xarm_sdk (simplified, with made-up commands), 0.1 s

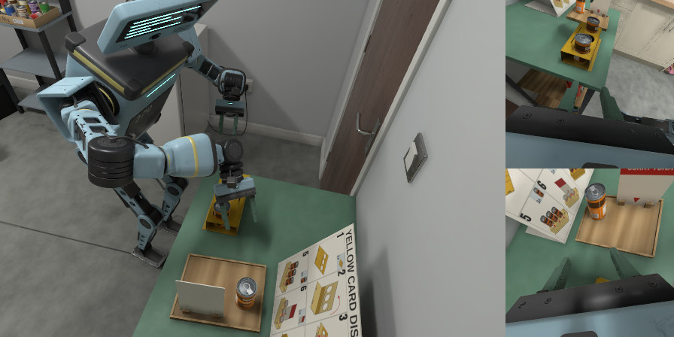R 605 -285 949, 46 -46 -76, -74 -67 -4, 72. L 385 80 937, 28 -80 -53, -94 -34 1, 40. Base. Camera 789 -795 1723, -22 67 -71, 92 39 8
right.set_servo_cartesian([605.1, -284.6, 949.3, -176.9, -40.3, -49.9])
right.set_gripper_position(560)
left.set_servo_cartesian([384.6, 80.0, 937.4, 179.3, -57.7, -69.7])
left.set_gripper_position(310)
base.move(0.0, 0.0, 0.0)

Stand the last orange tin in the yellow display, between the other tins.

right.set_servo_cartesian([629.4, -324.9, 949.7, -177.1, -37.4, -57.8])
left.set_servo_cartesian([384.7, 80.0, 937.0, 179.2, -57.7, -69.7])
base.move(-0.1, -0.1, 0.0)
